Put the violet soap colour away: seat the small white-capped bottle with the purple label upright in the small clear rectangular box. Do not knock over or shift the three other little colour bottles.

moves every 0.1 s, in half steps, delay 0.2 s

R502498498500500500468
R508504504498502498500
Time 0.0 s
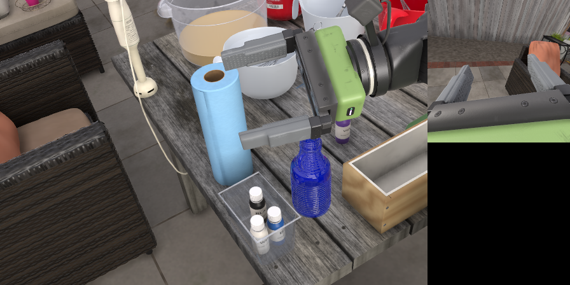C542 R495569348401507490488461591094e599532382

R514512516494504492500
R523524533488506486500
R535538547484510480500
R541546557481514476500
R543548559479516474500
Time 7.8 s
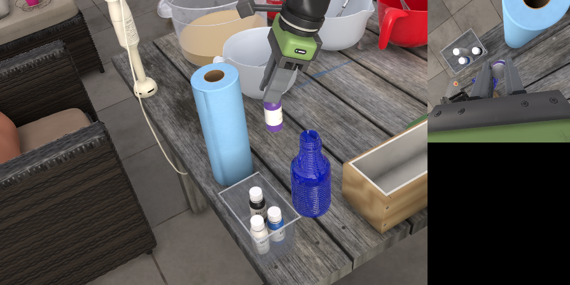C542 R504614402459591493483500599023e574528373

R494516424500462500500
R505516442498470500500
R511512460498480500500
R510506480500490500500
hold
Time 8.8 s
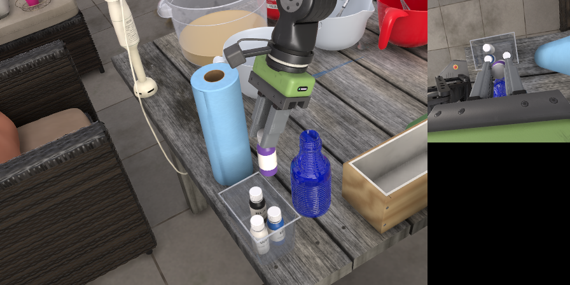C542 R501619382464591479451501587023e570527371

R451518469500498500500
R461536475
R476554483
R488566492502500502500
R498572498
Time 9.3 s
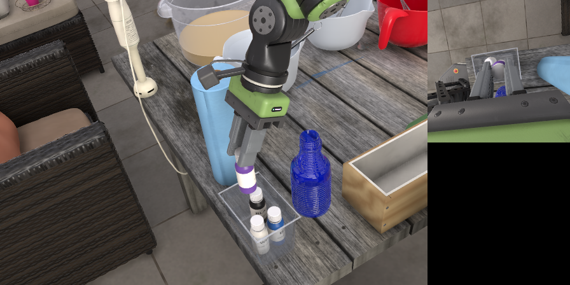C542 R490626377465591479450501587023e560535371

R504574500
R504572498
R502564498
R502554498
R504540498
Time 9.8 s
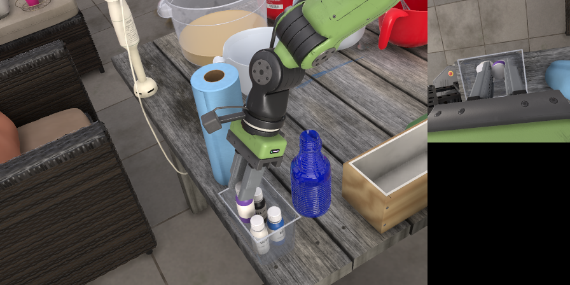C542 R489646376464591479450500587023e555548375

R502524500
R502510500
hold
hold
R504498498500500500510
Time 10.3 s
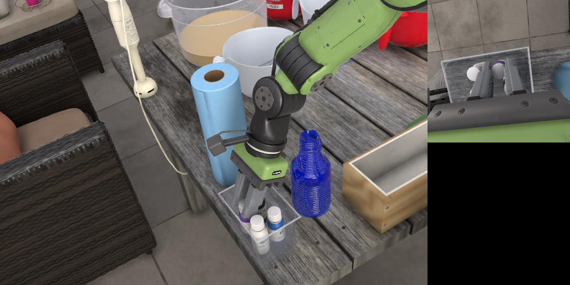C542 R489654376464591479450500587023e554553376

R504498498500500500507
hold
hold
hold
hold
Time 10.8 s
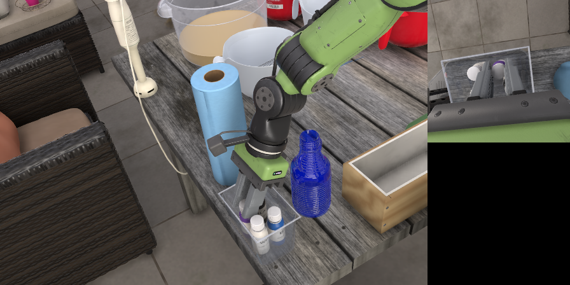C542 R490654376464591479450500587027e554553376

R502492500
R504476500
R508456500
R512426500
R518404496
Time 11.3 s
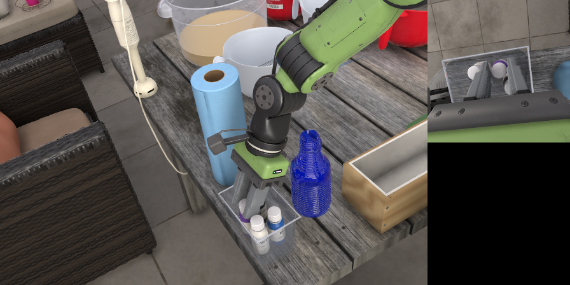C542 R490651376464591479450500587030e555549376

R524394491
R526398487
R522418486
R516444490
R508472494
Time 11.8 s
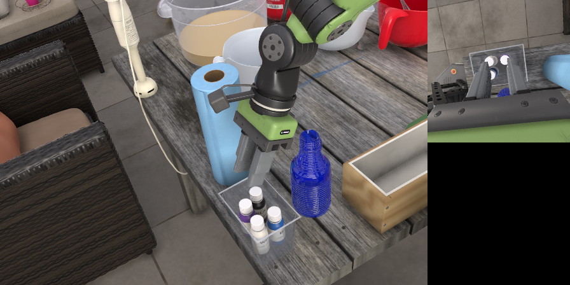C542 R495625374464591480450499587030e564530370

R504490498
hold
hold
hold
hold
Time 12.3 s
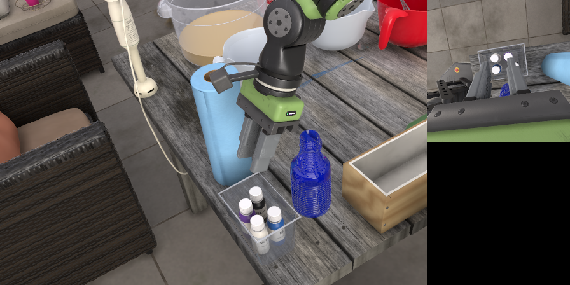C542 R496622374464591479450500587030e566528369

hold
hold
hold
hold
hold
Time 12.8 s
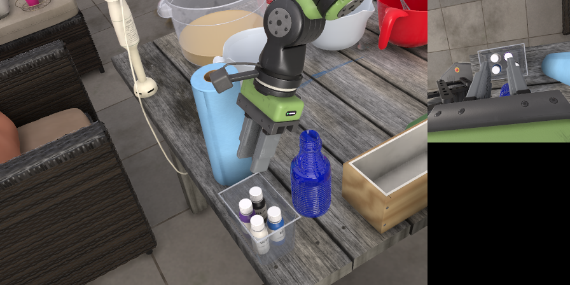C542 R496622374464591479450500587030e566528369

hold
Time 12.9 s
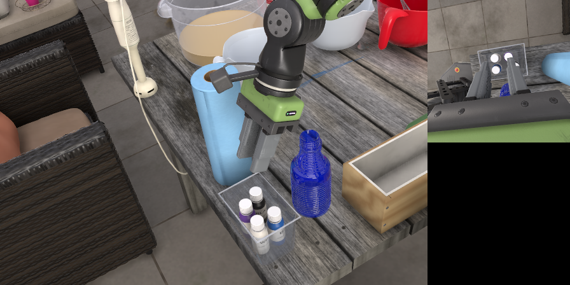C542 R496622374464591479450500587030e566528369

hold
hold
R502496498
done
